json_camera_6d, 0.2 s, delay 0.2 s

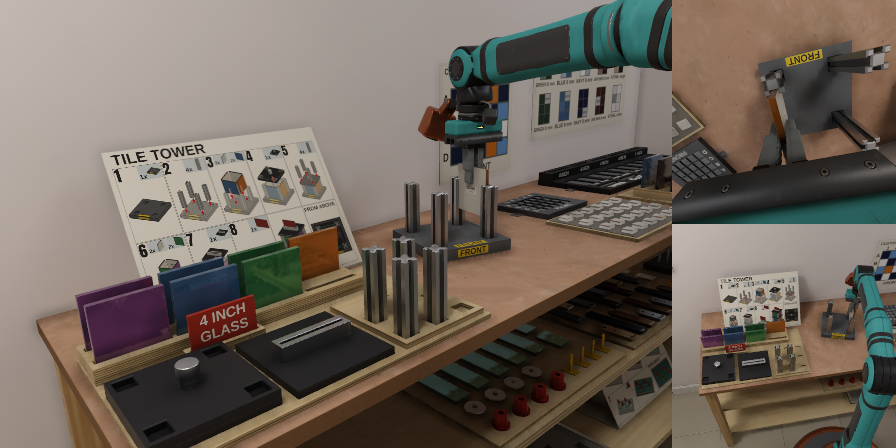R 290 -99 1146, 5 96 27, -93 14 -32, 8. Base. Camera 371, -5 -96 -27
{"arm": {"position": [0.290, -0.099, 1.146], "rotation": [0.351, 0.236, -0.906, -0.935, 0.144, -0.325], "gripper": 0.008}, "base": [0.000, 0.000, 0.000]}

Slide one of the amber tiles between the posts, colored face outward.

{"arm": {"position": [0.292, -0.061, 1.156], "rotation": [0.351, 0.237, -0.906, -0.935, 0.144, -0.325], "gripper": 0.000}, "base": [0.000, 0.000, 0.000]}
